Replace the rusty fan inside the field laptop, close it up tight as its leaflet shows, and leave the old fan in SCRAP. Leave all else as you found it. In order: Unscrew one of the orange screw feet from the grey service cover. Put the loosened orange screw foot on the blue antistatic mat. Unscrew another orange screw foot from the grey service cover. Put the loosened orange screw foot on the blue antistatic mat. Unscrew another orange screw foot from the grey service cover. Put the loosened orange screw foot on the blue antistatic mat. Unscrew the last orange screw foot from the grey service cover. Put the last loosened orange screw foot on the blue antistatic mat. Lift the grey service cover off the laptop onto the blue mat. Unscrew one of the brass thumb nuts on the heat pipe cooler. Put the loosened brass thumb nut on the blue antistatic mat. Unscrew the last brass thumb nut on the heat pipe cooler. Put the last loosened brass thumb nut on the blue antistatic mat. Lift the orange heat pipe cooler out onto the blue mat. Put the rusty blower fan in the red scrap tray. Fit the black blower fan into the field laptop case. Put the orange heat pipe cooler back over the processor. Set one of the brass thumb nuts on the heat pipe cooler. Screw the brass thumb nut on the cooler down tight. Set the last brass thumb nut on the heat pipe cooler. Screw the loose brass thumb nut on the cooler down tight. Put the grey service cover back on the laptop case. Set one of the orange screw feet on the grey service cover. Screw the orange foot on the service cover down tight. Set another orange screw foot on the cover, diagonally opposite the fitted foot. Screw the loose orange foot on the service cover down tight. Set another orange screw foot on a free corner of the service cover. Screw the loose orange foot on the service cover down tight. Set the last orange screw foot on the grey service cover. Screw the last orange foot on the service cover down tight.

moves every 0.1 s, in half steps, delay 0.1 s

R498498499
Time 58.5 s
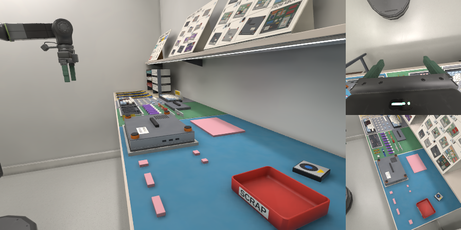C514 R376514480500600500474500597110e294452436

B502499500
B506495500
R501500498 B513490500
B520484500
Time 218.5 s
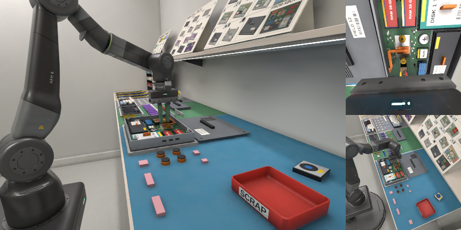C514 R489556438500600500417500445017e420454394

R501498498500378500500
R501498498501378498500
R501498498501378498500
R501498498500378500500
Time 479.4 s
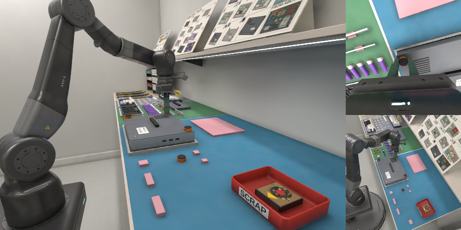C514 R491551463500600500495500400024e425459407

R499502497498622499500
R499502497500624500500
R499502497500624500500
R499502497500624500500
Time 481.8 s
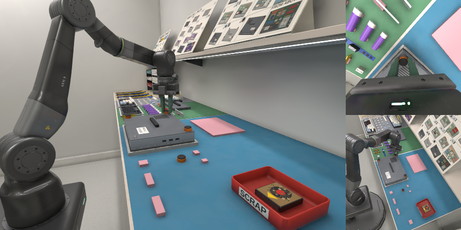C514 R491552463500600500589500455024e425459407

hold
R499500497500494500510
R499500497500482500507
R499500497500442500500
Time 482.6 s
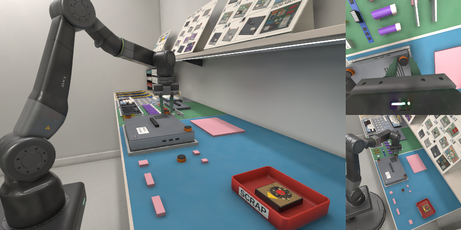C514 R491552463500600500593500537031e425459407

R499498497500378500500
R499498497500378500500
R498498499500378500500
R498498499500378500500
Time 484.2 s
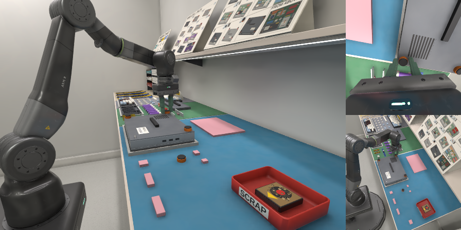C514 R491552463500600499432500427031e425459407

R499498497502378501500
R499498497500378500500
R499498497500378500500
R498498499500378500500
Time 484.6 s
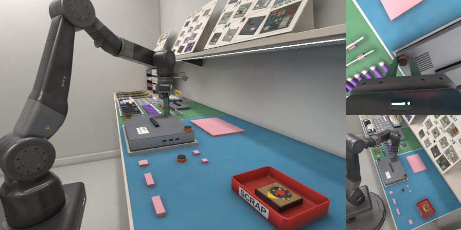C514 R491552463500600500515500401031e425459407

R498498499500388500500
R498498499500428500500
hold
hold
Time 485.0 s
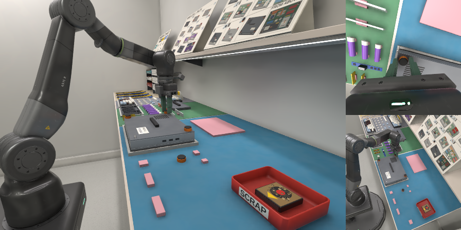C514 R490552463500600499564500423031e425459407

hold
R499498497502506501489
R499498497503518499500
R501498498501558498500
R501498498500598500500
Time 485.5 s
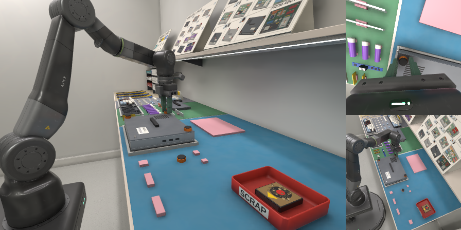C514 R490552463500600500555500417024e425459407

R501498498500618500500
R501500498500622500500
R501500498500622500500
R501500496500622500500
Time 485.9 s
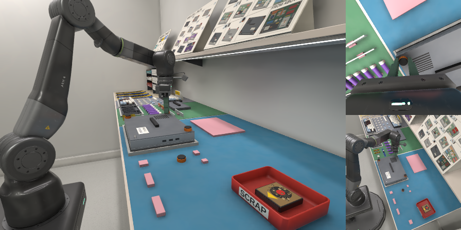C514 R490552463500600500473500404024e425459407

R501500496500622500500
R499500496500622500500
R499500496500622500500
R499500496500622500500
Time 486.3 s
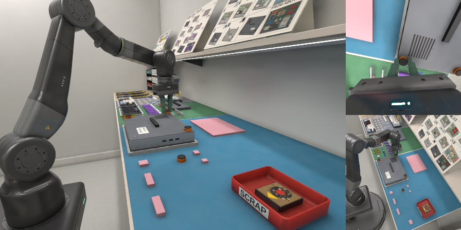C514 R490552463500600501408500460024e425459407

R499500496500624500500
R499500496500622500500
R499500496500622500500
R499500496499622502500
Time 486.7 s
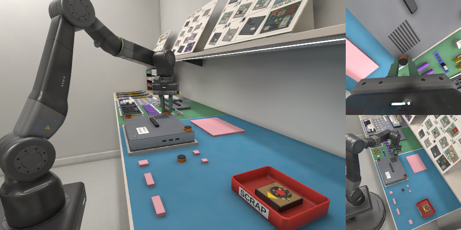C514 R491552463500600501412500547024e425459407

R499500496499622502500
R499500496500622500500
R497500497500622500500
R497500497500622500500
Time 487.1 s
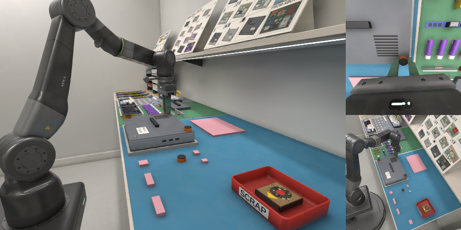C514 R491552463500600500482500598024e425459407

R499500497500622500500
R499500497500622500500
R499500497500622500500
R499500497500622500500
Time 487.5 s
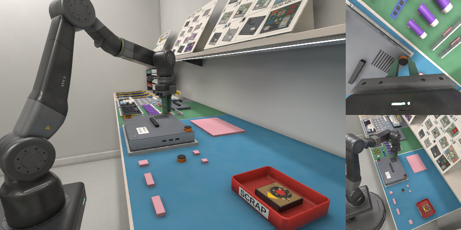C514 R491552463500600500565500576024e425459407

R499500497500622500500
R499500497500622500500
R499500497500622500500
R499500497500614500500
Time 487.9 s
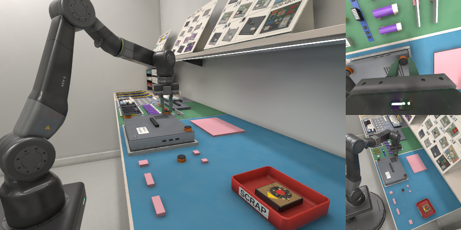C514 R491552463500600500600500496024e425459407

R499500497500574500500
hold
hold
hold
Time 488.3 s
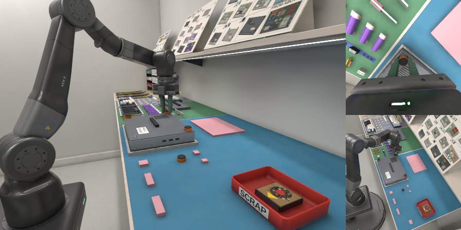C514 R490552463500600500589500454024e425459407

R501500498500494500510
R501500498500480500507
R501500498500442500500
R501500498500402500500
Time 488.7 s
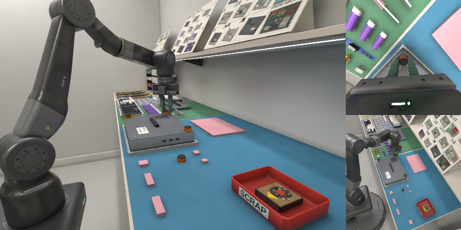C514 R491552463500600500596500473031e425459407

R498498499502382501500
R498498499502378501500
R499498497500378500500
R499498497500378500500
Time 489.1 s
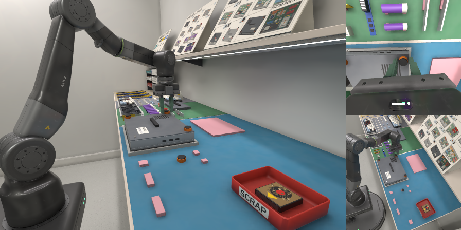C514 R491552463500600500582500557031e425459407

R498498499500378500500
R499498497500378500500
R499498497500378500500
R499498497500378500500
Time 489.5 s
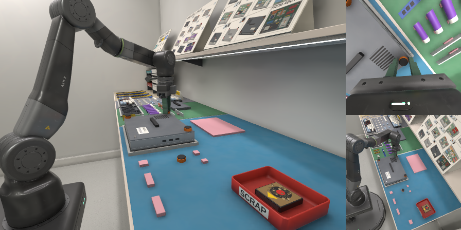C514 R491552463500600500507500600031e425459407

R500498500500378500500
R498498499500378500500
R499498497500378500500
R499498497500378500500
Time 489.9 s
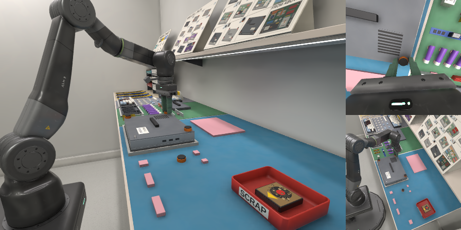C514 R491552463500600500427500568031e425459407

R501498498500378500500
R499498497500378500500
R499498497500378500500
R499498497500378500500
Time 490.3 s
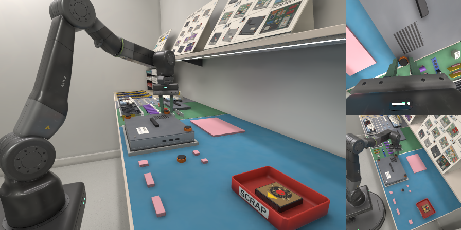C514 R491552463500600500401500485031e425459407

R498500499500378500500
R498500499500378500500
R499498497500378500500
R499498497500378500500
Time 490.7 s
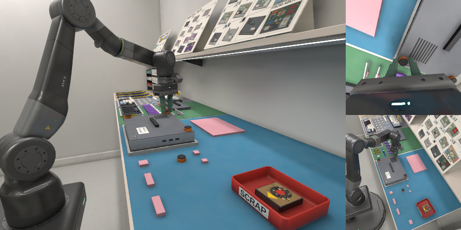C514 R491552463500600500450500413031e425459407

R499498497500378500500
R499498497502378501500
R501498498502378501500
R501498498500386500500
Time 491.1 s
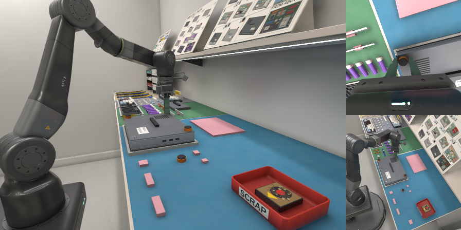C514 R491552463500600500536500407031e425459407

R498498499500428500500
R498498499500474500500
hold
hold
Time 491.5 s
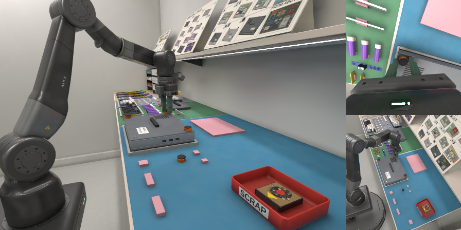C514 R491552463500600500564500423031e425459407

R499498497501506498489
R499498497501520498500
R499498497500558500500
R499500497502598501500
R499500497502618501500
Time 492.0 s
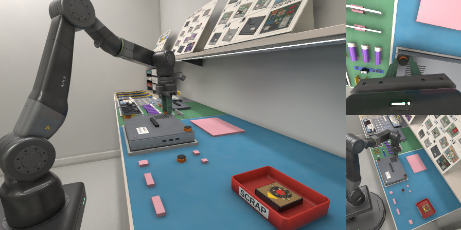C514 R491552463500600500539500408025e425459407

R499500497500622500500
R499500497500622500500
R499500497500622500500
R499500497500622500500
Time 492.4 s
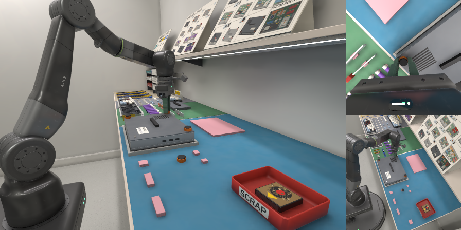C514 R491552463500600500452500412025e425459407

R499500497500622500500
R499500497500622500500
R499500497500622500500
R499500497500622500500
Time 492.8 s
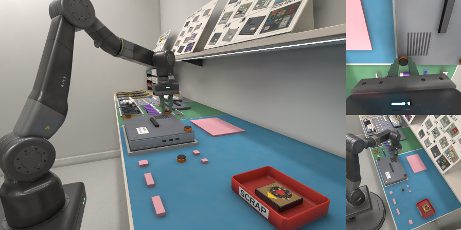C514 R491552463500600500402500482025e425459407

R499500497502622501500
R499500497502622501500
R499500497500622500500
R499500497500622500500
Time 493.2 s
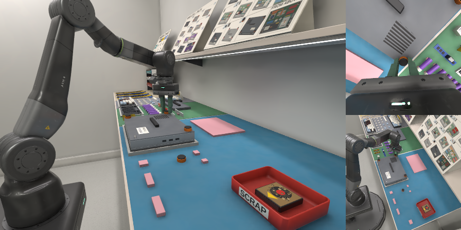C514 R491552463500600500425500566025e425459407

R499500497500622500500
R499500497500622500500
R499500497500622500500
R499500497502622501500
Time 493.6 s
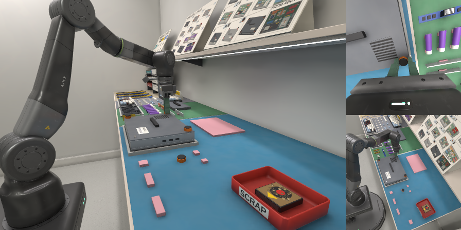C514 R490552463500600500504500600025e425459407

R499500497502622501500
R499500497500622500500
R499500497500622500500
R499500497500622500500
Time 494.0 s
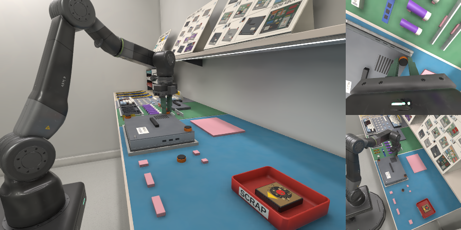C514 R491552463500600500580500559025e425459407

R499500497500622500500
R499500497500622500500
R499500497500614500500
R499500497500572500500
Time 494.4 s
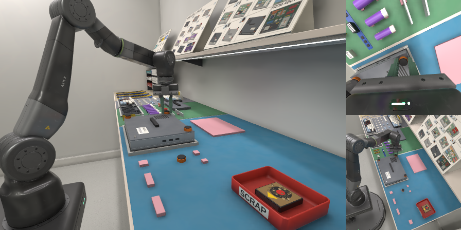C514 R491552463500600500597500475025e425459407

R499500497500528500500
hold
hold
R499500497500494500510
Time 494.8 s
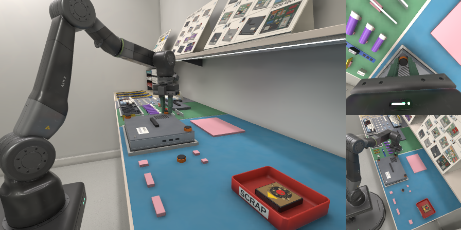C514 R491552463500600500589500454025e425459407

R499500497500480500506
R499500497500440500500
R499498497500400500500
R499498497500382500500
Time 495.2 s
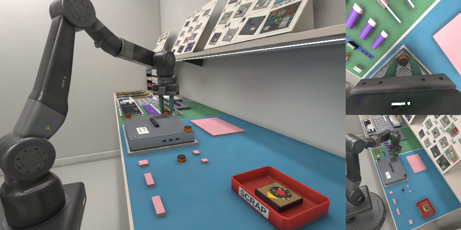C514 R491552463500600500598500482035e425459407

R498498499500378500500
R500498500500378500500
R501498498500378500500
R499498497502378501500
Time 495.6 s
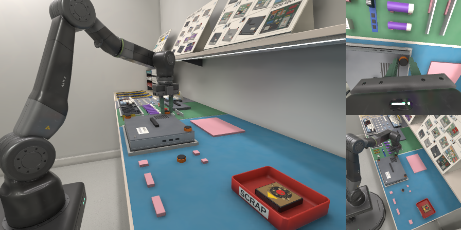C514 R491552463500600500576500566031e425459407

R499498497502378501500
R499498497500378500500
R499498497500378500500
R498498499500378500500
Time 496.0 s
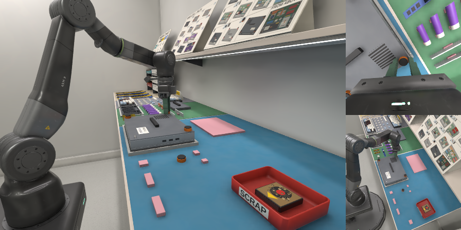C514 R491552463500600500496500600031e425459407

R498498499501378498500
R498498499501378498500
R499498497500378500500
R499498497500378500500
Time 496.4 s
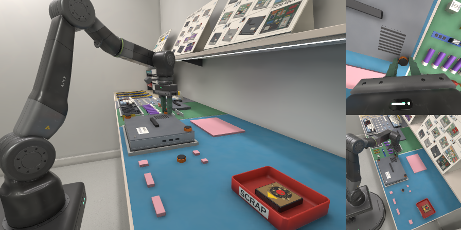C514 R490552463500600501419500559031e425459407

R499498497500378500500
R499498497500378500500
R501498498501378498500
R501498498501378498500
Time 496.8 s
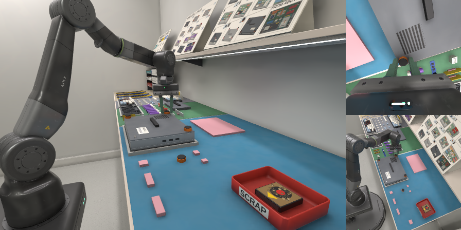C514 R491552463500600500403500474031e425459407

R499498497500378500500
R498498499500378500500
R498498499501378498500
R499498497501378498500
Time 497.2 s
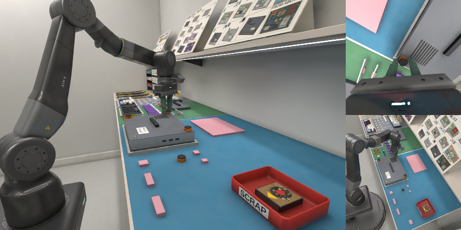C514 R491552463500600500460500408031e425459407

R499498497500378500500
R499500497500378500500
R499500497500386500500
R499498497500428500500
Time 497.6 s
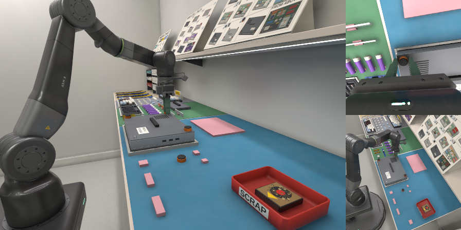C514 R491552463500600500546500411031e425459407

R498498499500474500500
hold
hold
R501498498501506498489
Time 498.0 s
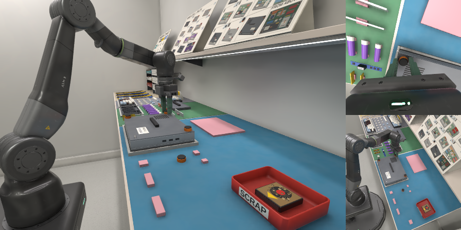C514 R490552463500600500564500423031e425459407

R501498498501520498500
R499498497500558500500
R499498497502598501500
R499498497502618501500
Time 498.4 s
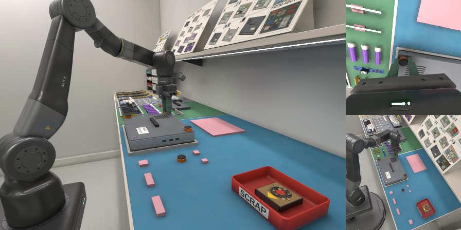C514 R491552463500600500539500408025e425459407

R499498497500622500500
R499498497500622500500
R499498497500622500500
R498498499500622500500
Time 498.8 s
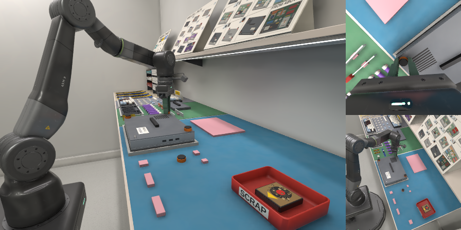C514 R491552463500600500453500412025e425459407

R498498499500622500500
R498498499502622501500
R498498499502622501500
R498498499500622500500
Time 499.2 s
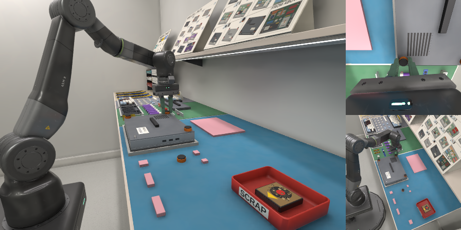C514 R491552463500600500402500482025e425459407

R498498499500622500500
R500498500502622501500
R500498500502622501500
R501498498502622501500
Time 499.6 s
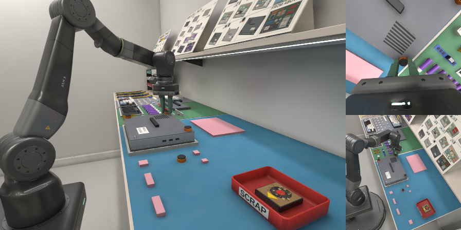C514 R490552463500600500424500565025e425459407

R501498498502622501500
R501498498500622500500
R501498498500622500500
R501498498501622498500
